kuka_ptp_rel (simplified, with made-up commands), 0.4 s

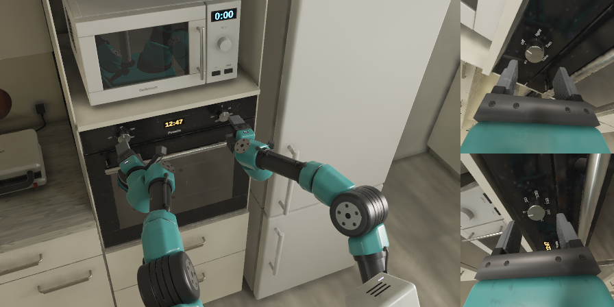R joints -14 40 70 41 -27 -143, 878 -178 1235, 100 -6 0, 0 9 -100, 64. L joints -13 43 66 31 -20 68, 903 169 1232, 100 -6 0, -3 -45 -89, 64. Camera -184 407 2201, 66 -36 -66, -45 -89 4

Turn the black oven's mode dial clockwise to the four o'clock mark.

R: PTP_REL {A1 0.07, A2 0.43, A3 -0.63, A4 -0.04, A5 -0.15, A6 0.04}
L: PTP_REL {A1 -0.02, A2 0.11, A3 -0.31, A4 0.35, A5 0.16, A6 -0.36}
